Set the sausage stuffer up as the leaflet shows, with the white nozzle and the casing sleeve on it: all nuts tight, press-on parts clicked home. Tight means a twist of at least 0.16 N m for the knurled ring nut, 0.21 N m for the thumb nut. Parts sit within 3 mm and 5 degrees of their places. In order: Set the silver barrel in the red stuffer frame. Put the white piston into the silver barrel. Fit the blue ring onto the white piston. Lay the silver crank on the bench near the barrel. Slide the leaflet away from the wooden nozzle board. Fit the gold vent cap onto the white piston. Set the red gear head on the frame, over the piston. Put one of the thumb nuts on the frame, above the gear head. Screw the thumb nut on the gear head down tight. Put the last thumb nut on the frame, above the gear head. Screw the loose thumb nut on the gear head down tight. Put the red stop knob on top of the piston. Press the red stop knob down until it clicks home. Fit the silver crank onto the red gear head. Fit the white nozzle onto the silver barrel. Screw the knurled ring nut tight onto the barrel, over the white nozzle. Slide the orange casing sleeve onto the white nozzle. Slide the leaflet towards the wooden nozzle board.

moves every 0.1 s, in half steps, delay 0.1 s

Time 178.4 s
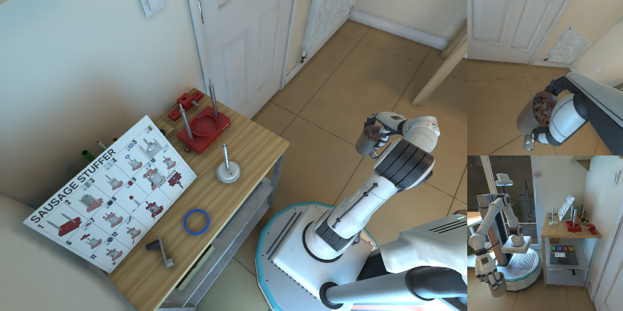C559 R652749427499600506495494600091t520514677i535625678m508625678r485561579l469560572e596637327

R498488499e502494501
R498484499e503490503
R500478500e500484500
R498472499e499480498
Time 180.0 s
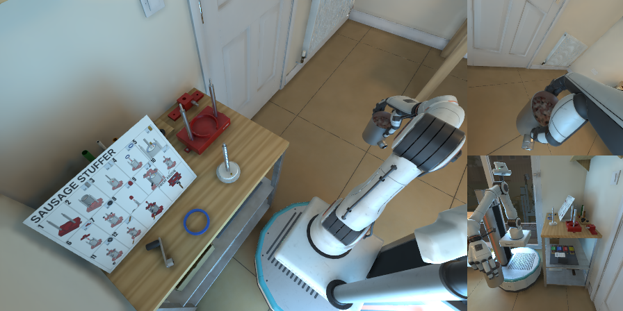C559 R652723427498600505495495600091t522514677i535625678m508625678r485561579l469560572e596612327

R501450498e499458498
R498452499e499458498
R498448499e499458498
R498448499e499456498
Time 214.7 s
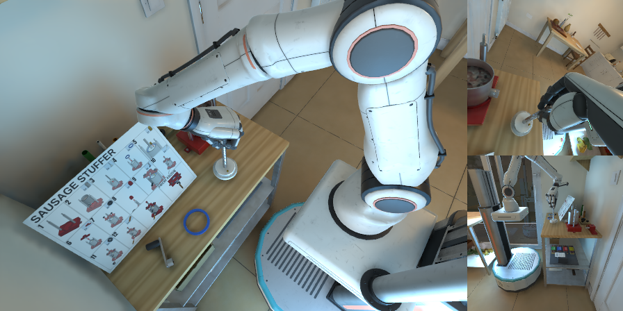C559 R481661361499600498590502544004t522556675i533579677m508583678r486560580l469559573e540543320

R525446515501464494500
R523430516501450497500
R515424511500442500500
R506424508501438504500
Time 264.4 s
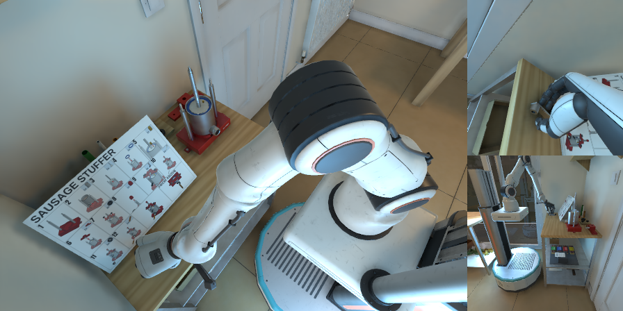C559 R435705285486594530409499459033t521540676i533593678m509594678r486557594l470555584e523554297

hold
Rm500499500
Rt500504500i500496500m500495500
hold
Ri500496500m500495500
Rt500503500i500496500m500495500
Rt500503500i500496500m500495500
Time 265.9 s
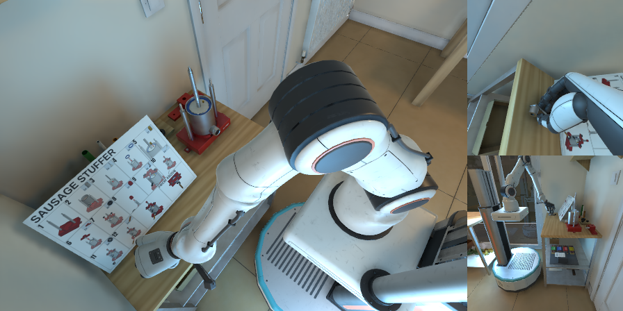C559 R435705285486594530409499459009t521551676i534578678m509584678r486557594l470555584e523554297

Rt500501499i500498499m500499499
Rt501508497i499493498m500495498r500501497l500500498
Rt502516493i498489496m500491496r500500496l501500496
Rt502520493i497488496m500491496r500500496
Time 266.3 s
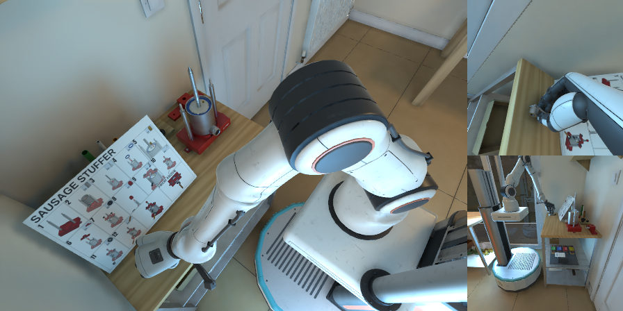C559 R435705285486594530409499459006t522553676i534577678m509582677r486557593l470556584e523554297

Rt502515495i498491497m500495498r500500496l501501496
Rt501512496i498492497m499497499r500500496l501501496
Rt502512496r500501496
R501490502r500501496l500501497
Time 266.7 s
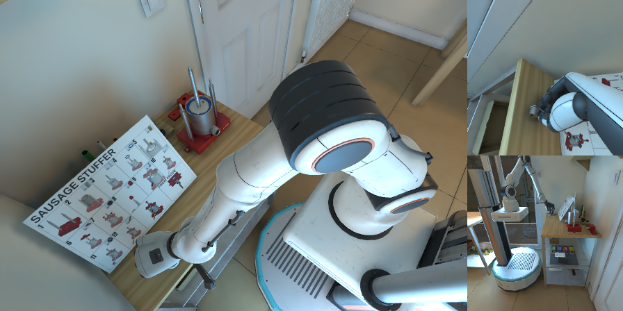C559 R435705285486594530409499459002t521554675i533576678m509580676r486557588l470556579e523554297

R501478502r499501496l500501497
R503462501
R503452501m500495498r499501497l500501497
R502460499t502514495
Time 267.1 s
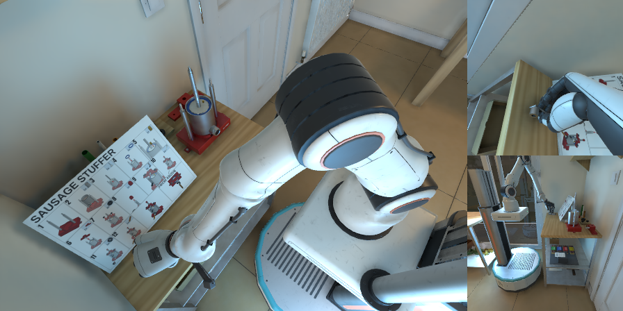C559 R435702285486594530409499459003t521554675i533576678m508581677r486558583l470558575e525552297

Rt503516495i498491497m500493497r500502498l500501498
Rt503518494i498490496m500492496l500501499
Ri498489496r500502499
Rt503519494i498488496m499491496
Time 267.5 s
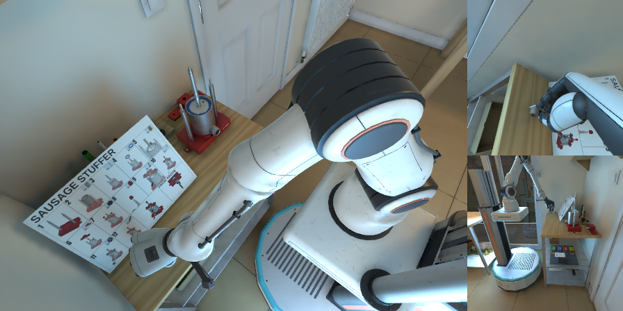C559 R435697285486594530409499459002t521555675i533576678m509581677r486559580l469559572e529549298

R508498512501508502500r499502499
R518498526501520502500
R532498546498534501500
R543498565500548500500
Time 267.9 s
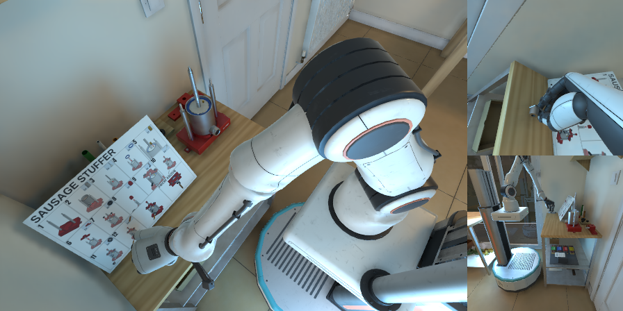C559 R436697287487594531406499466002t521555676i534576678m509580677r485561579l469559572e529549298

R552500578502556499500
R558502584503562501500
R559502588503564501500
R557502587503562498500
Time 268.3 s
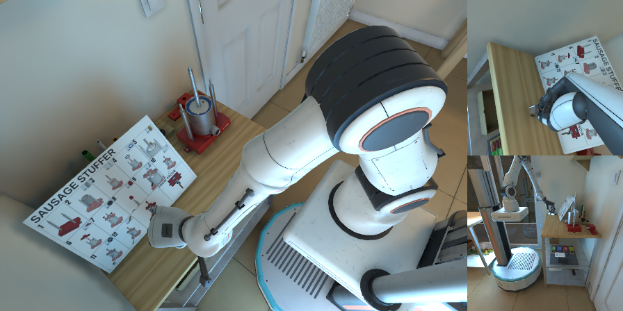C559 R445697301498595532400499499002t521555676i534576678m509580677r485561579l469559572e533547299

R557500587503562498500
R557500587503564498500
R556500588503564498500
R557502589503562498500
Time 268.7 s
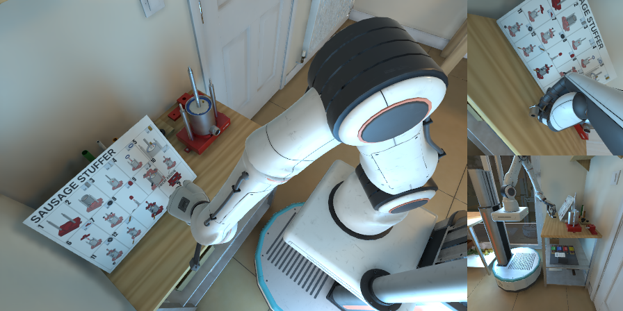C559 R459697319513595529410499544002t521555676i534576678m509580677r485561579l469559572e533546302

R556502588503560501500
R558500591503564501500
R560500590503564498500
R560500590502562496500
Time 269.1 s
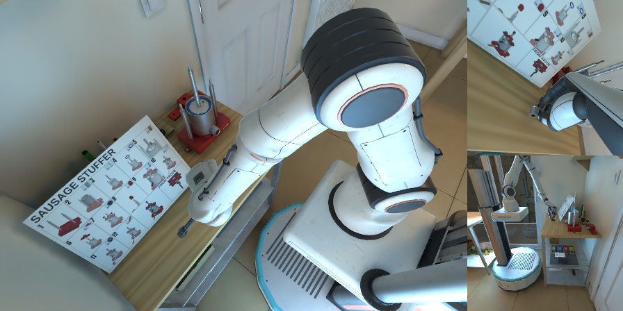C559 R473698340526595518445499583002t521555676i534576678m509580677r485561579l469559572e531547307

R559500588503562498500
R560500590503562498500
R560502590502560499500
R561502592502562499500
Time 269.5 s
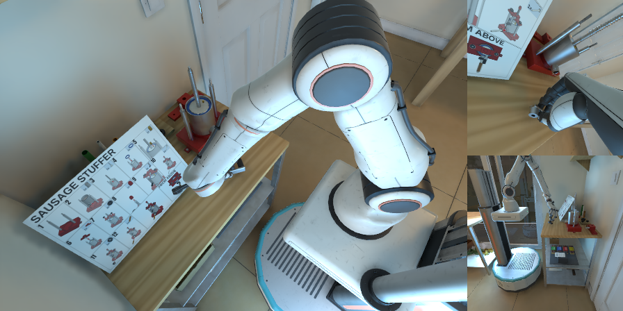C559 R484699356532595505483500599002t521555676i534576678m509580677r485561579l469559572e528549317

R563500590503562498500
R561500589503560498500
R547514567503546498500
R526532538502526499500t504519493i496488495
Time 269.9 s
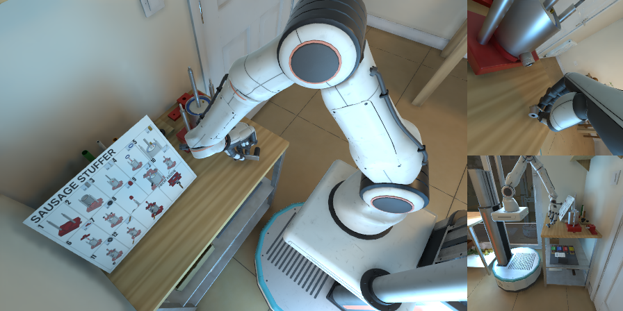C559 R498699376531594488534501594002t521555676i534576678m509580677r485561579l469559572e527552330

R510530515
R505512504504502499500
hold
hold
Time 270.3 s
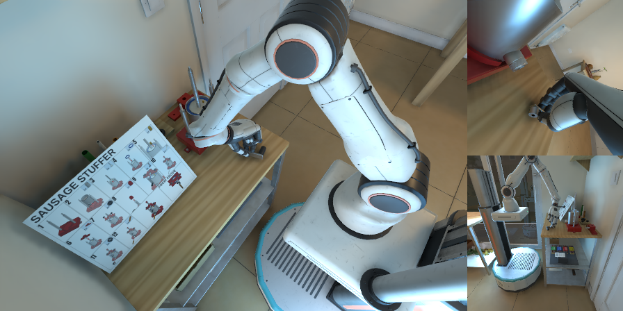C559 R502705381530594485545500589002t521555676i533576678m509580677r485561579l469560572e524557335

hold
R500500500
R500504500500498500500
R500506500
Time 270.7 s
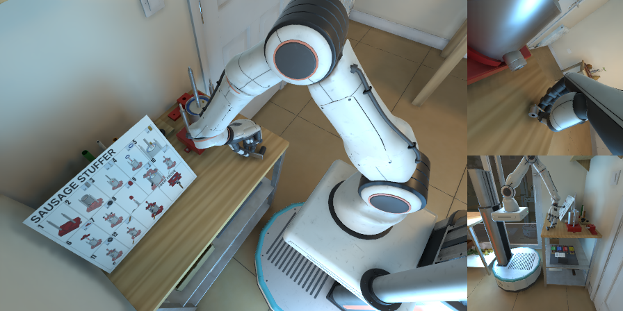C559 R502705381530594486545499589002t521555676i533576678m509580677r485561579l469560572e524557335

R501508502
R503498501
hold
R502498499
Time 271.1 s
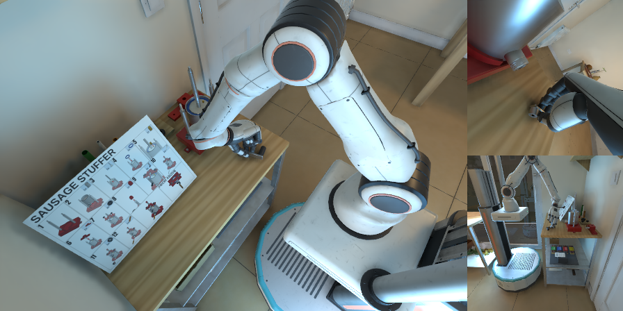C559 R501706381530594486544499590002t521554676i533576678m508579676r485561579l469560572e523557335

hold
hold
hold
Rt502514496i499492497m500495498
Rt501504499i500498499m500499499
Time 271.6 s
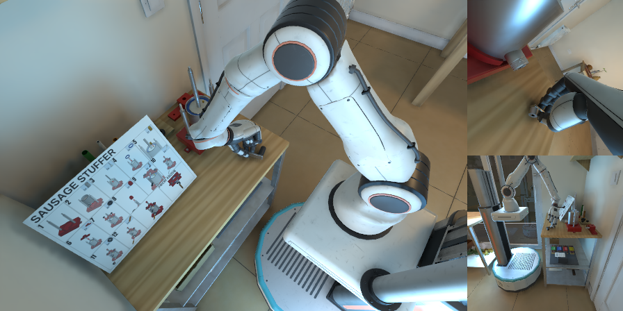C559 R501706381530594486544499590002t521554676i533576678m508579676r485561579l469560572e523557335

Rt500499500i500501500m500501500
Rt500499500i499501500m500501500
Rt500498500i499501500m500502500
Rt500498500i500502500m500502500
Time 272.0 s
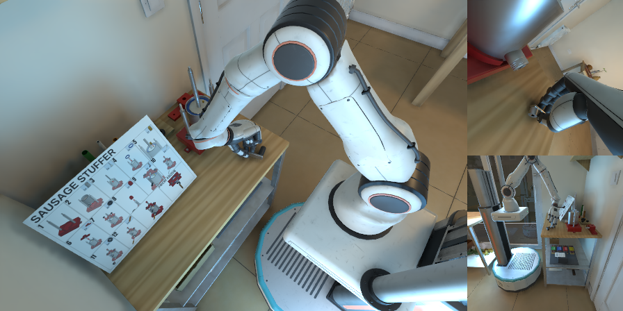C559 R501705381530594486544499590006t521552677i533578678m509580677r485561579l469560572e523557335

Rt500494499i500508499m500506500r500499502l500499502
Rt500489500i500514500m500512501r501496505l501498505
Rt500491500m500510501r500497509l502496506
Rm500505501r500500506l501499505
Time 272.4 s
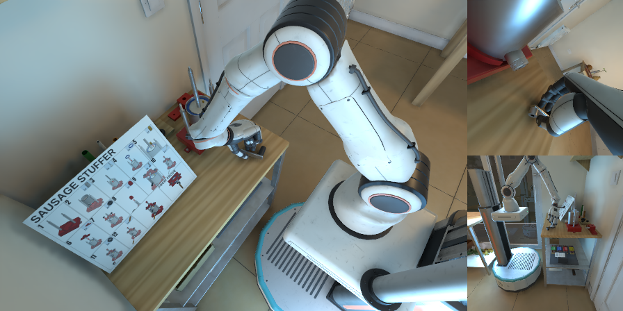C559 R501705381530594486544499590025t521543676i533589678m509590677r486558583l469558576e523557335

Ri501502500r500499504l500500505
Rr500500503l500500504
Rr500500503
Rr500500503l501500502
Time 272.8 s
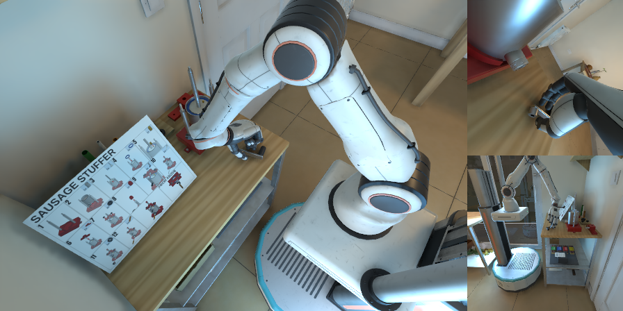C559 R501705381530594486544499590031t521541676i534592678m509593678r486558590l469556582e523557335

Rr500500503l501500502
R501498502
R499492503r500499502l501499501
R493470505
R487450506
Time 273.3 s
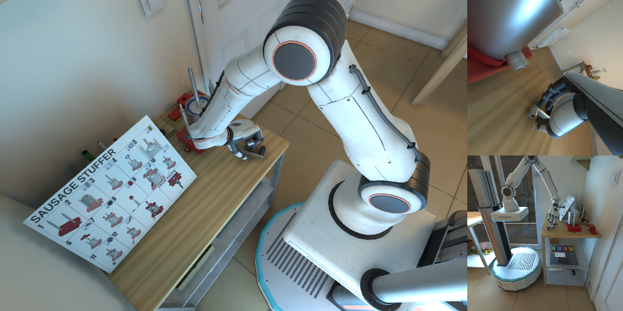C559 R501705382530594486544499590031t521541676i534593678m509593678r486558593l470556584e524557335

R484440509
R486446507
R491468504
R498490501
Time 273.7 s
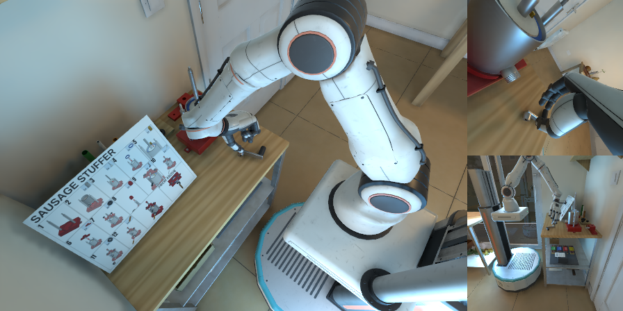C559 R498694383530594486544499590031t521540676i534593678m509593678r486557594l470555585e528552333

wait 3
R502498499
hold
R502500499
hold
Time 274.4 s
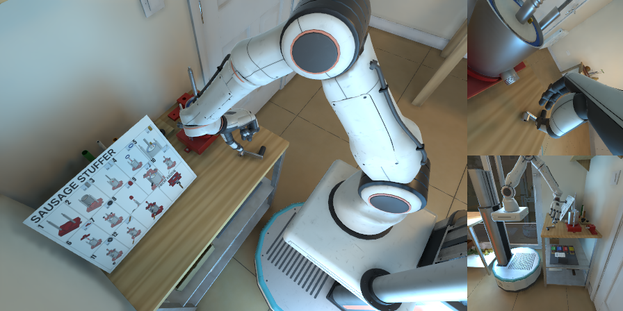C559 R497693383530594486544499590031t521540676i534593678m509593678r486557594l470555585e529552333

hold
R499494498t500499501i500501500m500501500
R485478493498494501500t500495501i500505500m500505500
R465460485496486501500t500496500
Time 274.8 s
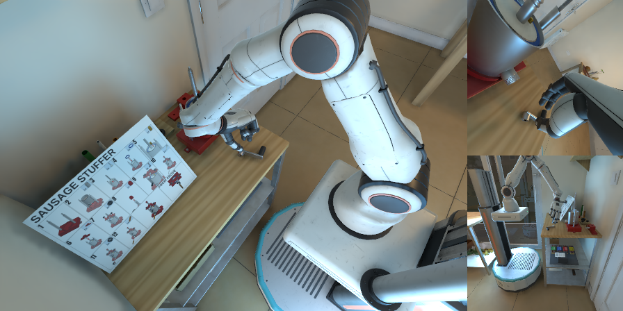C559 R497692383530594486544499590031t521540676i534593678m509593678r486557594l470555585e529552333

R447440476494478502500i500503500
R433424471492472503500
R425416469492468506500
R428418470491470504500
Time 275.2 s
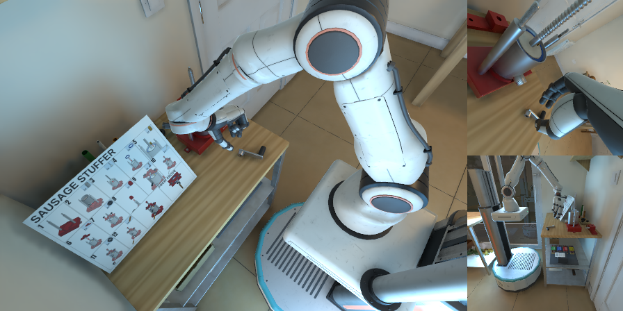C559 R486680378531594487529504596040t521536677i534597678m509597678r486557594l470555585e533548327

R428420470491470504500
R425420469491470504500
R425416469492470506500
R428418470492470506500
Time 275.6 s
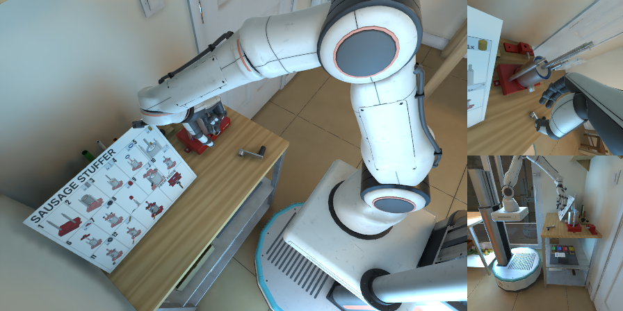C559 R469663371531594489506510599040t521536677i534597678m509597678r486557594l470555585e537544322

R427416468489470505500
R424420467489470505500
R418432466490468507500
R413446463488468508500
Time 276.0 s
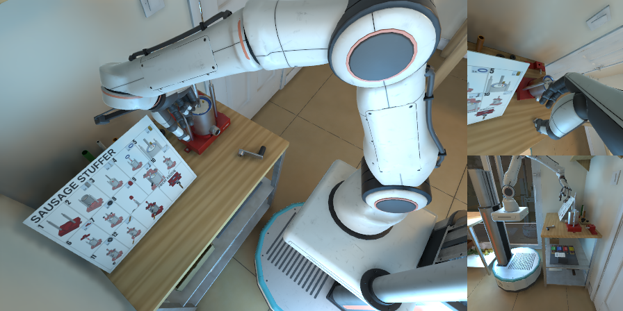C559 R455647365531594489486516598040t521536677i534597678m509597678r486557594l470555585e539543319

R406464458487468509500
R400482457488466511500
R398492458487466514500
R397494457486466515500
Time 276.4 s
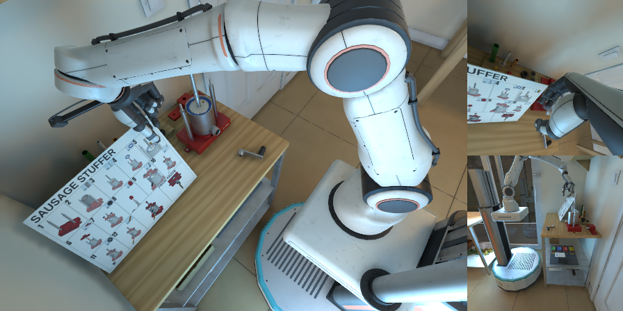C559 R432636355529595490458522588040t521536677i534597678m509598678r486557594l470555585e532547318

R397492457486466515500
R399494456487468514500
R397494457487468514500
R401496459487468514500
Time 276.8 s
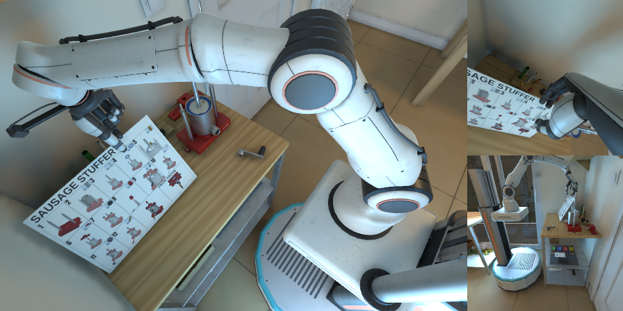C559 R409635345525596488435526572040t521536677i534597678m509598678r486557594l470555585e521555319

R423496470489476512500
R446496479491484511500
R473498489494492509500
hold
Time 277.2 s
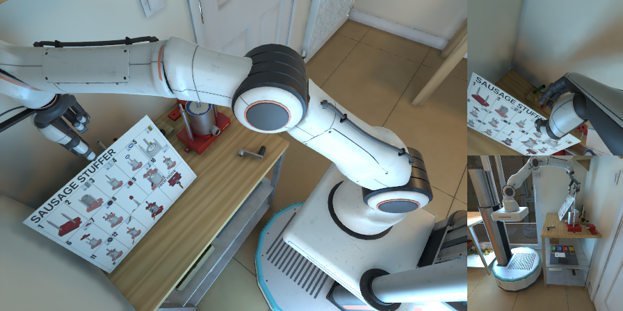C559 R392634338521597486421525556040t521536677i534597678m509598678r486557594l470555585e510566319

hold
hold
hold
hold
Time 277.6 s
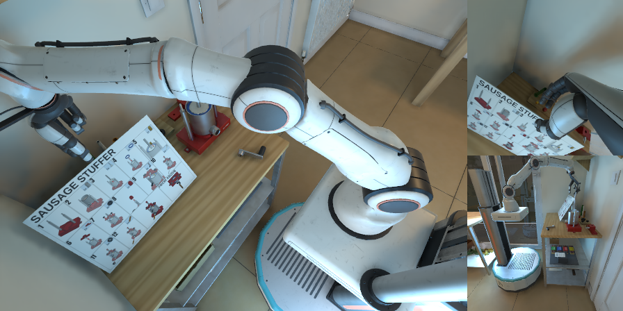C559 R390634337519597485420524555040t521536677i534597678m509598678r486557594l470555585e510566320

R506506498t500505500i500495500m500495500
R508516497t501506499i500496499m500497499r500500499l500500499
R511526495t500502500i500498500m500498500l500501500
R513530494500502500500t500502500i500498500m500499500l500501500
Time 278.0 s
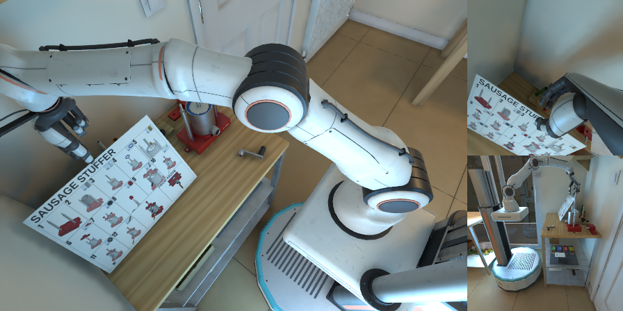C559 R391637337519597485420524555032t521541676i534593678m509594677r486557594l470555584e511565320

R514532493t501509498i499494499m500495499r500501497l500500498
R514530493t500501500i500499500m500499500r500500501l500499500
R513526494m500500501r500500501
R509520496m500501501
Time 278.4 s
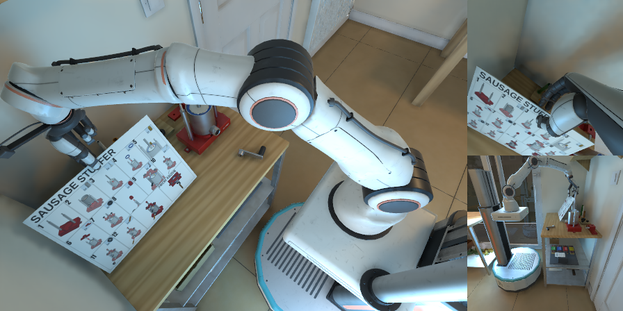C559 R393644335519597485420525555026t522544676i533591678m509592677r486557593l469555584e513563319

Rt500498501
R506500501
hold
hold
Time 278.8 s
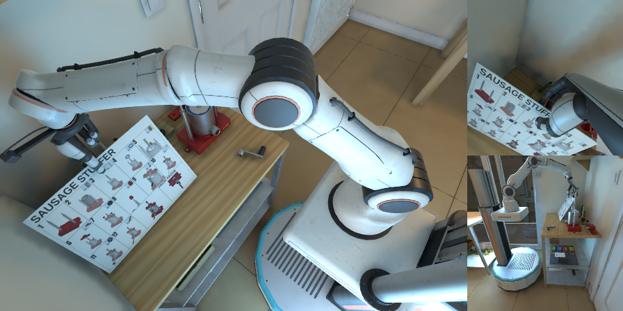C559 R394646335519597485420525555030t521541677i534592678m509592678r486557593l469555584e513562318

hold
hold
R503496501
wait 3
Rt500506500i500495500m500494500
hold
Rt500506500i500495500m500494500
Rt500505500i500495500m500494500
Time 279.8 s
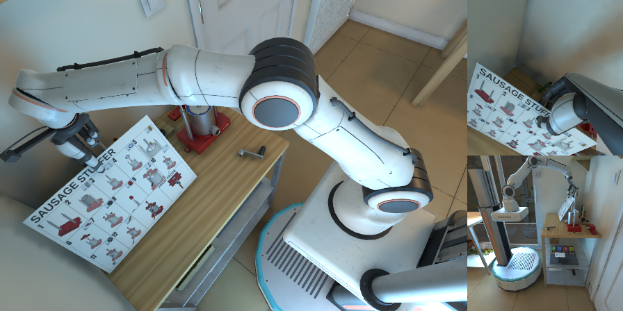C559 R394646335519597485420524555024t522544677i534590678m509589678r486557593l469555584e513562319

Rt500505500i500495500m500494500
Rt500505500i500494500m500494500
Rt500505500i500494500m500498500
Rt500505500i500494500m500500499
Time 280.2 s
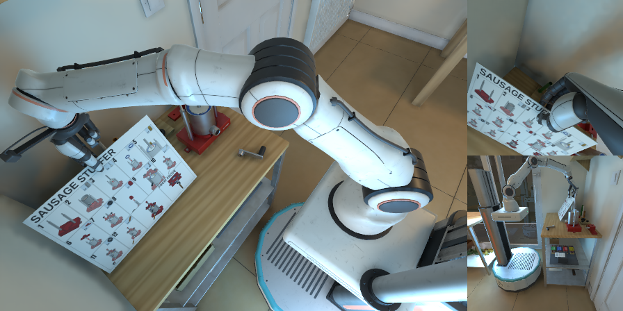C559 R394646335519597485420524555009t522552677i534582678m509581679r486557593l469555584e513562319

Rt500505500
Rt500501499i499498499m500499499
Rt500504498i499496498m500496499r500500499l501501499
Rt500509496i499494497m500494498r500500496l501501497
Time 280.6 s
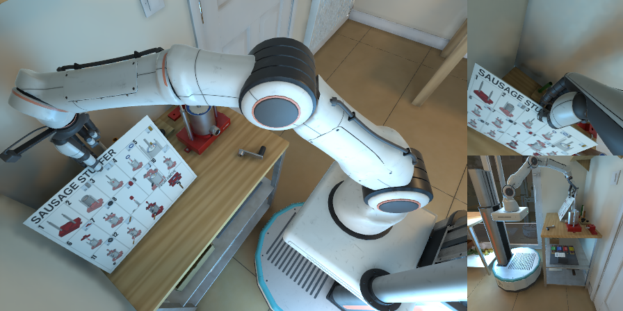C559 R394646335519597485421524556003t522556677i534579679m509581678r486557593l469555584e513562319

Rt501512496i499493498m500494498l501501496
Rr500500496l501501496
Rt501510497r500500496l501501496
Rr500500496
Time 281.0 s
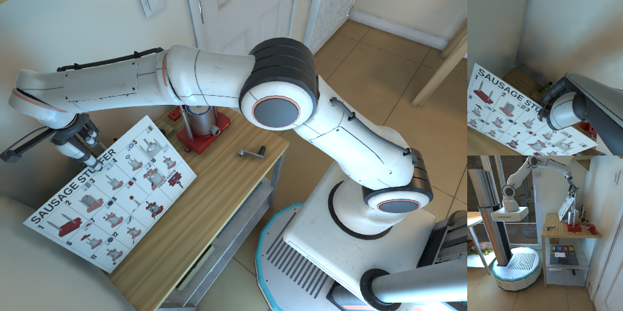C559 R394646335519597485421525556000t522557676i534577678m509578677r486557589l470556580e513562319

Rr500501496l500501497
R508496497r500501496l500501497
R518496490
R529498482502500499500r499501497l500501497
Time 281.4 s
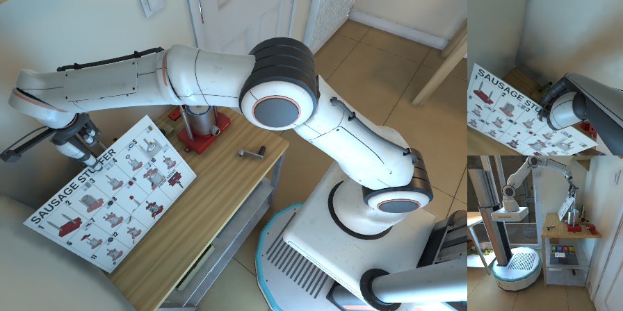C559 R394646335519597485421525556000t522557676i534577678m509578677r486558584l470558576e513562318

R536500475
R541498472500500500500r499502498l500501498
R543496470
R543498470
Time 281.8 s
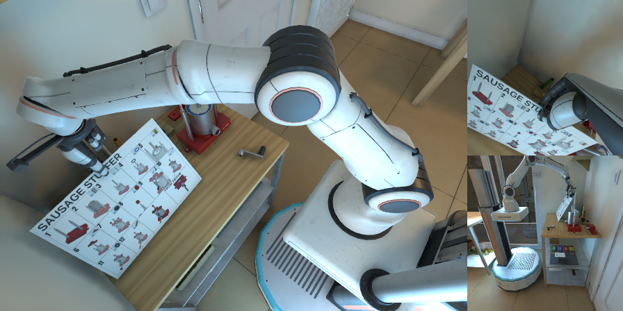C559 R400646331519597485421524556000t522557676i534577678m509578677r486558581l469559573e519556316

R543498470r500502499
R543498470
R543496470
R541496472
